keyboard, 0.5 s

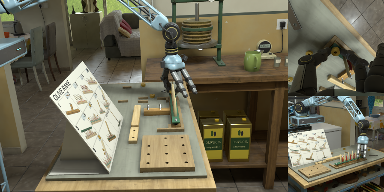R 115 490 1422, 1 100 0, 60 0 -80, 24, tips 0 -26 176, 30 121 160, 0 21 178, -30 122 160. Base. Camera 565, -2 34 94, 100 5 0

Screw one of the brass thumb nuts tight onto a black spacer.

> q40 z7 thumb 0 -2 0 index 0 1 -1 middle 0 2 0
